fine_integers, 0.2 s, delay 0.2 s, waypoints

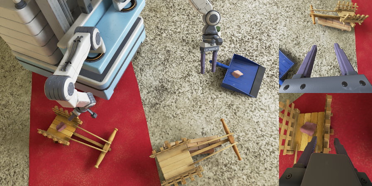R 208 -452 80, -57 -21 -79, 0 97 -26, 48. L 838 -48 311, 23 -56 -79, -72 -65 25, 48. Camera 918 -748 1279, -30 41 -86, 90 43 -11
20767,-45208,7956,-1064,-25143,3343,4765,83772,-4756,31066,24173,-9618,6114,4769

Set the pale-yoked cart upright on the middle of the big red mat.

21864,-43996,15092,-866,-25174,3358,4765,83764,-4758,31069,24155,-9664,6066,4769
